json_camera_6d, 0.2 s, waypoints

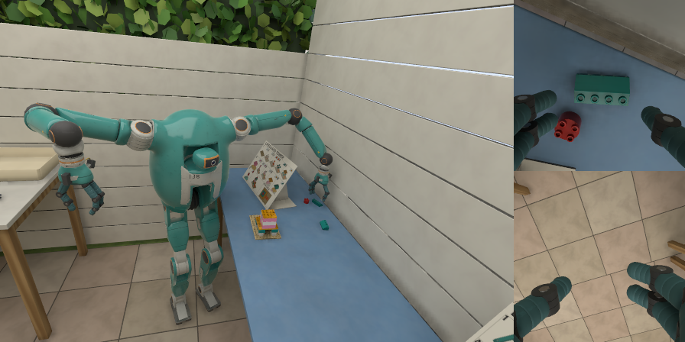R -533 112 812, -9 90 43, 100 9 2, 50, tips 0 -34 145, 12 33 146, -12 33 146. L 364 146 1578, -10 90 43, 55 40 -73, 77, tips 0 47 145, 12 -46 146, -12 -46 147. Base. Camera 827, 9 -90 -42
{"right": {"position": [-0.533, 0.112, 0.812], "rotation": [0.018, -0.426, 0.905, 0.996, 0.088, 0.021], "gripper": 0.050, "thumb": [0.000, -0.034, 0.145], "index": [0.012, 0.033, 0.146], "middle": [-0.012, 0.033, 0.146]}, "left": {"position": [0.364, 0.146, 1.578], "rotation": [0.827, -0.164, 0.537, 0.553, 0.404, -0.729], "gripper": 0.077, "thumb": [0.000, 0.047, 0.145], "index": [0.012, -0.046, 0.146], "middle": [-0.012, -0.046, 0.147]}, "base": [0.000, 0.000, 0.000]}

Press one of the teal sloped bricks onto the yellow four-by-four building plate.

{"right": {"position": [-0.532, 0.112, 0.812], "rotation": [0.018, -0.426, 0.904, 0.996, 0.088, 0.021], "gripper": 0.051, "thumb": [0.000, -0.035, 0.145], "index": [0.012, 0.033, 0.146], "middle": [-0.012, 0.033, 0.146]}, "left": {"position": [0.367, 0.162, 1.586], "rotation": [0.832, -0.160, 0.531, 0.546, 0.406, -0.733], "gripper": 0.077, "thumb": [0.000, 0.048, 0.145], "index": [0.012, -0.046, 0.146], "middle": [-0.012, -0.047, 0.146]}, "base": [0.000, 0.000, 0.000]}
